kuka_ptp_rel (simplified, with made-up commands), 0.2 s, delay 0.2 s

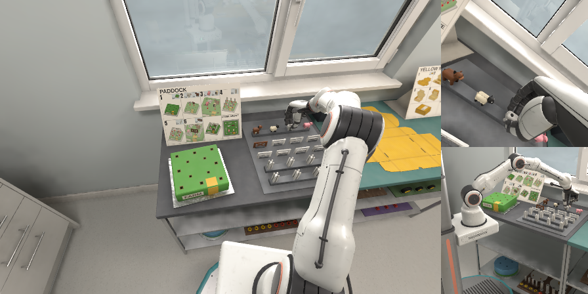R joints 14 53 66 26 38 -66, 847 -111 62, 0 0 -100, 96 29 0, 21, tips 22 44 177, 34 86 178, 9 86 178, -14 57 94, -30 56 84. Torso joints 540. Base. Camera 20 167 783, 64 9 -76, 14 -99 0

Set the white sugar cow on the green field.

PTP_REL {A1 0.00, A2 -0.94, A3 -0.08, A4 -1.14, A5 0.98, A6 0.78}
GRIP(4.3)
SET_thumb({thumb_x 0.0, thumb_y 6.9, thumb_z -1.6})
SET_index({index_x -0.5, index_y -2.5, index_z -1.3})
SET_middle({middle_x 0.0, middle_y -2.5, middle_z -1.3})
SET_ring({ring_x 0.0, ring_y -0.1, ring_z -3.3})
SET_little({little_x 0.0, little_y 0.0, little_z -4.0})
